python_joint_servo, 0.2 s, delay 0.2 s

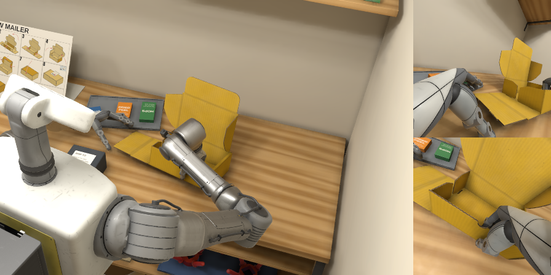R joints 48 28 -58 99 41 -88 74, 617 -39 853, -34 10 -93, 94 -4 -35, 0, tips 18 44 133, 24 60 134, 6 61 134, -11 60 131. L joints 24 37 -12 70 111 -51 -19, 693 272 838, 0 -86 -51, -96 14 -24, 104, tips 9 10 133, 25 -113 135, 6 -113 135, -12 -113 132. Torso joints 767. Base. Camera -461 -586 2111, 68 30 -67, 45 -89 6
right.servo_j([0.844, 0.481, -1.016, 1.727, 0.711, -1.532, 1.284])
right.gripper.move(0.000)
right.move_thumb(0.018, 0.044, 0.133)
right.move_index(0.024, 0.060, 0.134)
right.move_middle(0.006, 0.061, 0.134)
right.move_ring(-0.011, 0.060, 0.131)
left.servo_j([0.424, 0.647, -0.208, 1.219, 1.929, -0.885, -0.327])
left.gripper.move(0.104)
left.move_thumb(0.009, 0.010, 0.133)
left.move_index(0.025, -0.113, 0.135)
left.move_middle(0.006, -0.113, 0.135)
left.move_ring(-0.012, -0.113, 0.132)
torso.move(0.767)
base.move(0.000, 0.000, 0.000)

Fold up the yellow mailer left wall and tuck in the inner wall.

right.servo_j([0.835, 0.473, -1.023, 1.708, 0.706, -1.518, 1.278])
right.gripper.move(0.004)
right.move_thumb(0.016, 0.042, 0.134)
right.move_middle(0.006, 0.062, 0.134)
right.move_ring(-0.011, 0.059, 0.131)
left.servo_j([0.418, 0.628, -0.248, 1.281, 1.877, -0.820, -0.268])
left.move_index(0.025, -0.113, 0.134)
left.move_ring(-0.011, -0.113, 0.131)
